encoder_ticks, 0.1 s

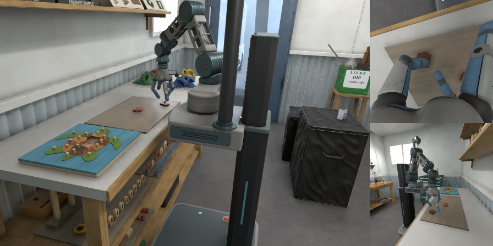R joints 87 -57 24 115 0 41 -62, 379 -342 873, 0 1 -100, 84 54 0, 26, tips 0 -23 157, 124 0 138, 0 22 157, -124 0 138. Torso joints 592. Base. Camera -183 1101 1309, 26 -89 -36, -96 -29 3
3033,1403,2326,3353,2044,2515,1339,26,0,-23,157,124,0,138,0,22,157,-124,0,138,592,0,0,2048

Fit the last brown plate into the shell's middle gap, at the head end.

3038,1430,2347,3328,2047,2516,1313,27,0,-23,158,124,0,138,0,23,158,-124,0,138,592,0,0,2048
